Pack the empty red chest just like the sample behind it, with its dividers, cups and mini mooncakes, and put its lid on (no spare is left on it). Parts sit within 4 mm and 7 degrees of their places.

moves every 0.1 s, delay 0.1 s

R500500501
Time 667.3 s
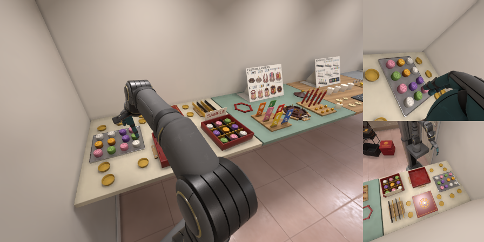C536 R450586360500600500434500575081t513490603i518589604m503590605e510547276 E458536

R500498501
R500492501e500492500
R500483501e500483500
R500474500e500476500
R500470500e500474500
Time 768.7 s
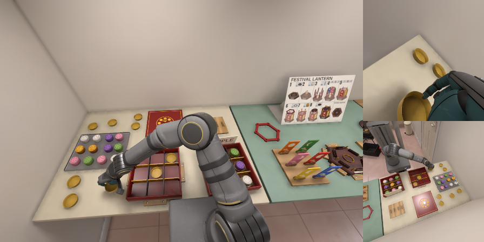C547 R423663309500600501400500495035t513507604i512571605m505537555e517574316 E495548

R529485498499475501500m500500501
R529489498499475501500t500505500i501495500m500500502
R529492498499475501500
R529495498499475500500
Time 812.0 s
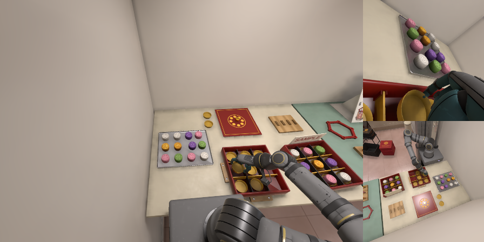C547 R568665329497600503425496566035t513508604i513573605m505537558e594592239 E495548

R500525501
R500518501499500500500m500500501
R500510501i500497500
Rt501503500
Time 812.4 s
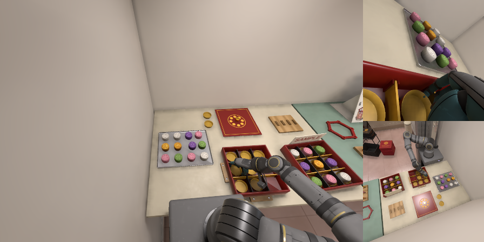C547 R568673329497600503425496566035t513507604i513573605m505537560e595595242 E495548

Ri500496500
hold
Rt500503500i500497500
Rt500502500i500498500
Rt500501500i500499500
R500499501t500499500i500501500
Rt500498500i500501500
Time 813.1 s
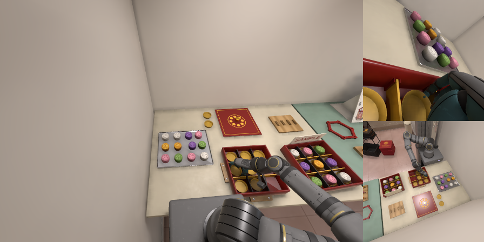C547 R568674329497600502425496566035t513507604i513573605m505537560e596595242 E495548

R500497501t500498500i500502500e500503497
R500486500t500497500i500503500
R499472501t500497500
R499458505500501500500i500501500m500500501
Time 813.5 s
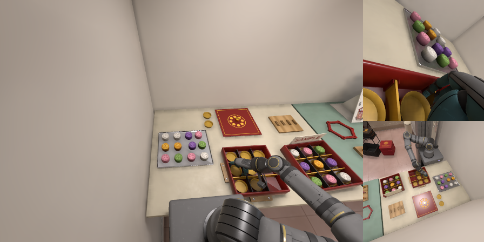C547 R568671329497600502425496566039t513505604i513576605m505537560e595595241 E495548

R497451511500503500500
R493457527500509500500i500499500m500500502
R489469544500514500500
R486481558500518500500
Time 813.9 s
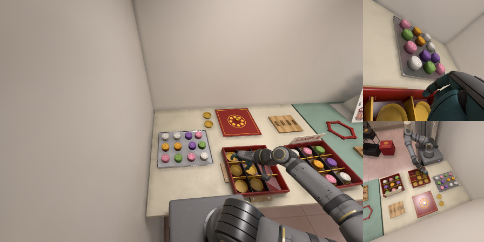C547 R567657334498600502429497571041t513503604i513576605m505536561e594586245 E495548

R484488563500520500500
R484492564500521500500e490467563
R484495564500521500500
R484497564500521500500
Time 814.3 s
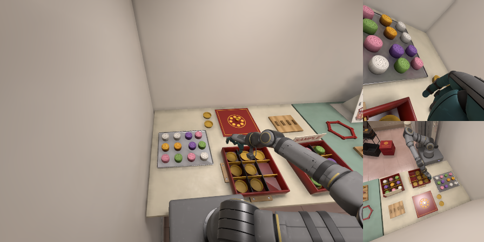C547 R563653352498600501445498583041t513503604i513576605m505537562e593577260 E495548

R484498565500521499500
R484499565501521499500
R484500565501521499500
R485501565501521499500
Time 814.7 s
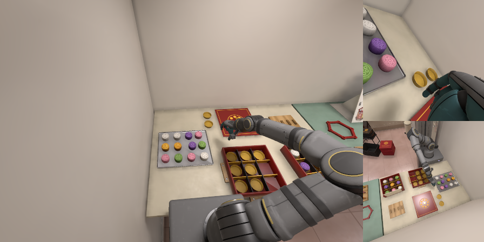C547 R557652373499600500466499594041t513503604i513576605m505537562e583567283 E495548

R485502565501521499500
R485503565501521499500e454509554
R484505565501521499500e457518551
R485509564501520498500
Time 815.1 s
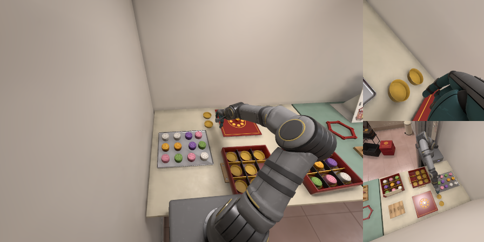C547 R552653395499600500490500600041t513503604i513576605m505537562e568566302 E495548

R485513563500520498500
R486518561500520499500
R487522557500519499500
R489526544501515499500
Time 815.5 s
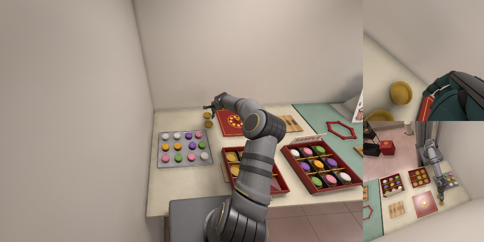C547 R547657416499600499514501599041t513503604i513576605m505537562e555579319 E495548

R492527530501510499500
R497520516
hold
R501504502501501499500
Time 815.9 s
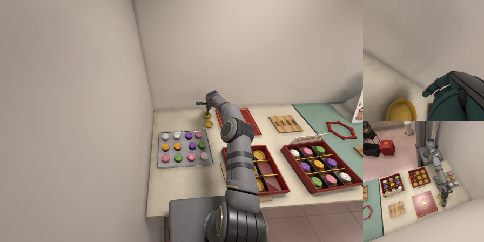C547 R544665428499600499527501596041t513503604i513576605m505537562e546596328 E495548

hold
hold
hold
R501511500t499496500i500504500
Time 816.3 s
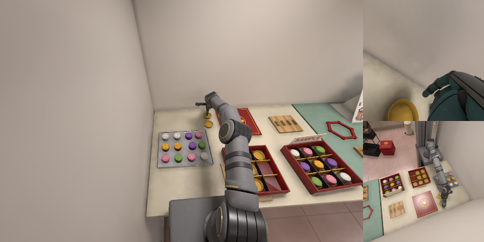C547 R544666429500600500528500596041t513503604i513576605m505537562e545598328 E495548

R501521500
R501526500t500496500
R501522499
R501513499
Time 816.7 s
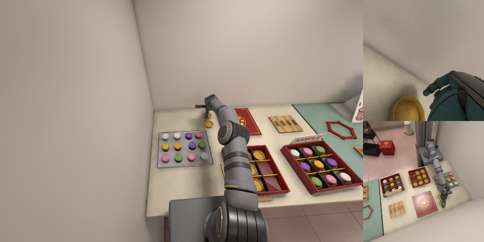C547 R544673429500600500528500596047t513499604i513579605m505537562e544602329 E495548

R500506499
hold
hold
R500500500
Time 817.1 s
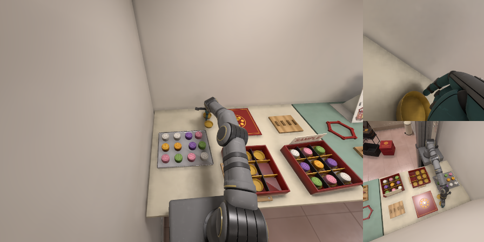C547 R544675429500600500528500596047t513498604i513580605m505537562e544603329 E495548

hold
Rt500506500i500493500
hold
Rt500506500i500494500
Ri500498500
Rt500507500i500493500
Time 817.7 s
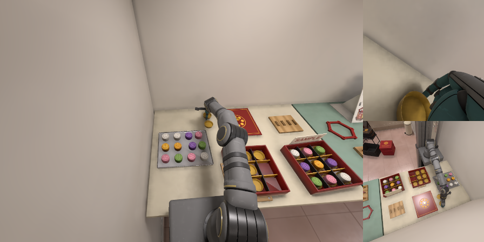C547 R544675429500600500528500596038t513504604i513573605m505537562e544603329 E495548

Rt500502500i500498500
Rt500503500i500496500
Rt501508500i501491500m500500498
R501492499t500511500i501489500m500500497
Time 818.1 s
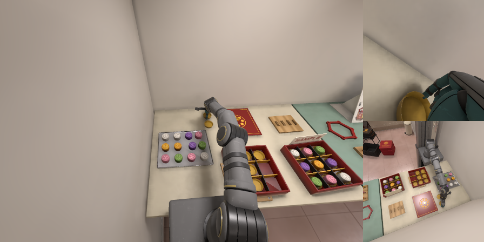C547 R544675429500600500528500596035t513506604i513571605m505537562e544603329 E495548

R503479497t500508500i501492500
R508467488500502500500t500507500i500493500m500500497
R517461475500503500500t500505500i500495500
R525464461500505500500t500504500i500496500m500500498e518434475
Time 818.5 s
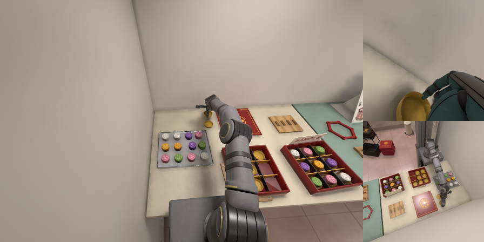C547 R546668427500600500529500596035t513506604i513570605m505537558e545597328 E495548

R531470452500506500500i500497500e516436469
R534477446500507500500t500503500m500500501e511442466
R535482445500507500500e506449465
R535486444499507499500t501504500i501496500e502456465
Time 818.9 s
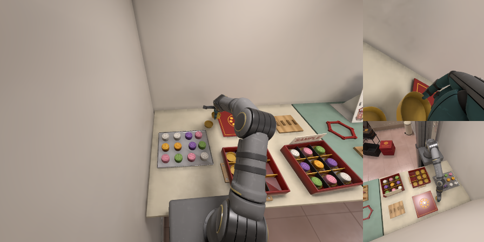C547 R557658409500600502536498593035t512506604i512571605m505537558e551571315 E495548

R536489444499508500500t501505500e500462466
R536491443499508500500i500495500e497467467
R536493443500508500500e495471468
R536495443500507500500
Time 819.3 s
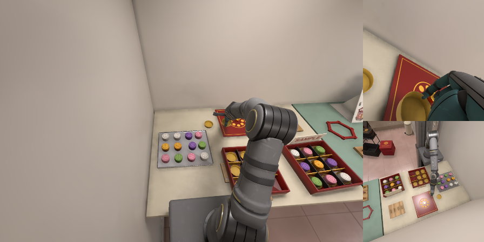C547 R568655392501600502544498590035t513506604i513571605m505537558e550561307 E495548

R535496444500507500500
R535497445500507500500t500504500i501496500
R533499447499507499500
R531501449499507499500e477491489
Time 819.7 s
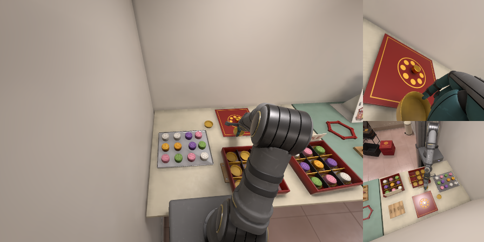C547 R580653373501600503551497586035t513506604i513571605m505537558e547553297 E495548

R532502448500507499500i500496500e478494493
R534502447500507500500e484495493
R536503445500507500500e494496493
R536506444500508500500e501497494
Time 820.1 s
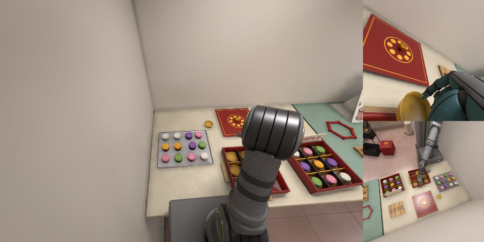C547 R591653355502600503557497582035t513506604i513571605m505537558e540550293 E495548

R535509445500508499500
R532511449500507499500
R527515458500505499500
R520516470500504499500
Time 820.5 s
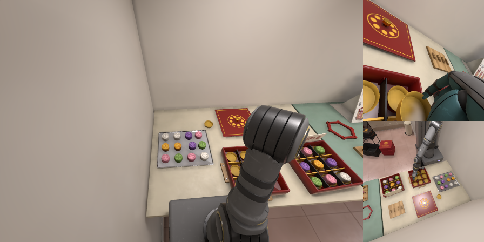C547 R603657335502600503565496576035t513506604i513571605m505537558e542550293 E495548

R511512483
R505506493
hold
hold
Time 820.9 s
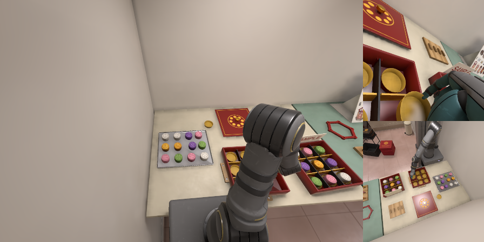C547 R606660331503600503566496575035t513506604i513571605m505537558e543552296 E495548

hold
R500510502500500501500
R500519502
R500527502
R500528502
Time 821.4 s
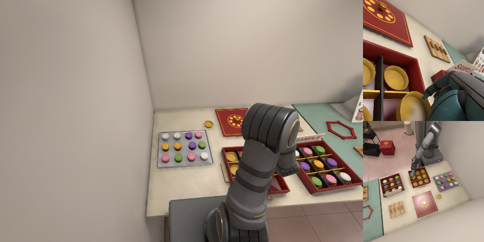C547 R606664331502600503566496575035t513506604i513571605m505537558e544554300 E495548

R500526501
R500522500
R500514500
hold
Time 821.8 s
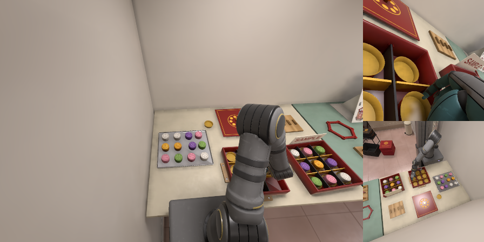C547 R606673331502600503566496575035t513506604i513571605m505537558e545562309 E495548

hold
hold
R500499500t500503500i500497500
Rt500501500i500499500
Rt500499500i500501500
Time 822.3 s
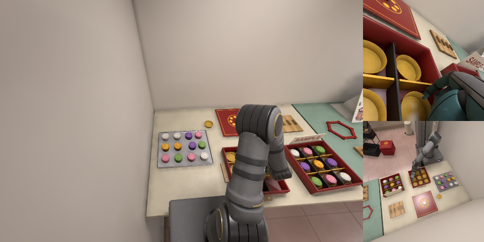C547 R606674331502600503566496575036t513506604i513571605m505537558e546563310 E495548

R500497501t500499500i500501500
R500485501t500498500i500502500e495488488
R499470501t500497500i500503500e493475473
R496455505500501500500i500502500e490464455
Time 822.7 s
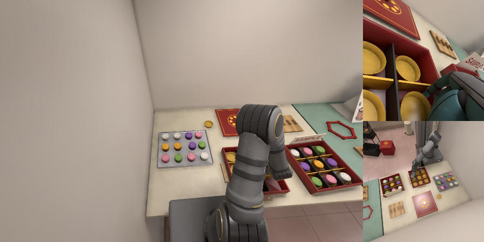C547 R606671331502600503566496575038t513504604i513573605m505537558e544560306 E495548

R491449511t500499500i500502500m500500501e490461443
R480456526499503501500m500500503e487470450
R469469539499504501500t500501500e484483468
R461482549499505501500
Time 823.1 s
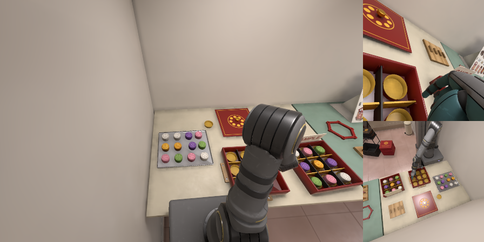C547 R603657335502600503567496574041t513502604i512575605m505537559e541550293 E495548

R458489553499505500500m500500501
R457493554499505500500m500500501
R456496554500505500500
R456498554500505501500
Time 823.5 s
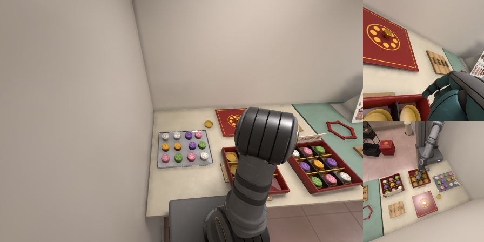C547 R590652352502600501571498570040t513503604i513575605m505537562e535549291 E495548

R456500554500505501500
R457502554500505501500
R457504554500505501500
R457506554500505501500
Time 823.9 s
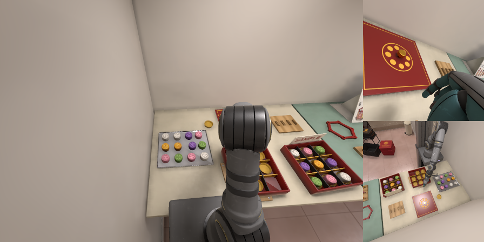C547 R573651373501600501576499565040t513503604i513575605m505537562e528555301 E495548

R457507554500504501500
R457510553500504500500
R457513552500504500500
R459518551500505501500
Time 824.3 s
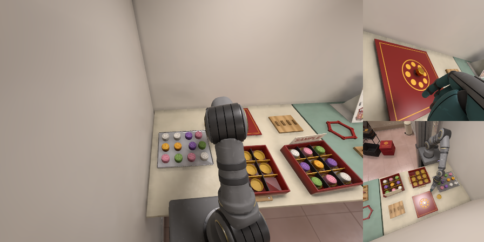C547 R560654389501600500579499561040t513503604i513575605m505537562e524562309 E495548

R462523548500505501500
R470527538
R479528526500502500500
R489520514501501500500
